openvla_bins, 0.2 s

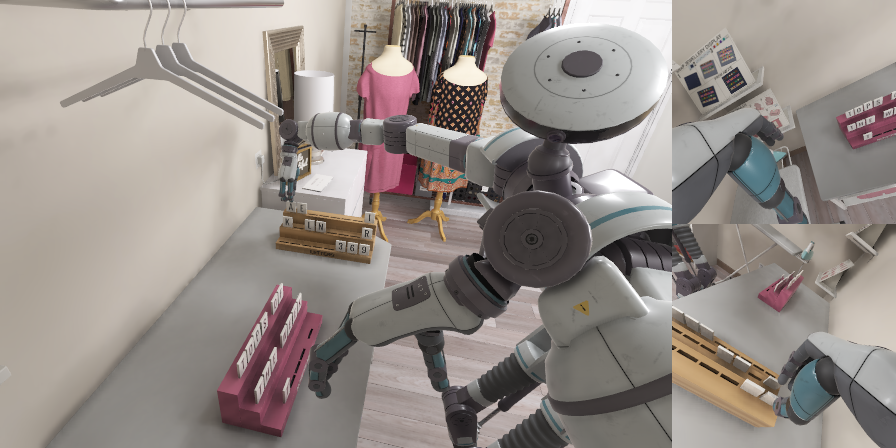R -183 -118 1573, -2 80 60, -22 58 -78, 23, tips 21 36 153, 29 80 155, 5 79 154. L 57 188 476, -4 86 51, 100 5 0, 119, tips 21 14 152, 30 -130 154, 6 -130 154. Base. Camera 894, 5 -86 -50

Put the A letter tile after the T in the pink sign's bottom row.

127 137 136 129 128 129 28 128 130 128 128 126 128 128 126 128 128 128 128 128 128 128 255 128 128 128 128 128 128 128 128 128 128 128 128
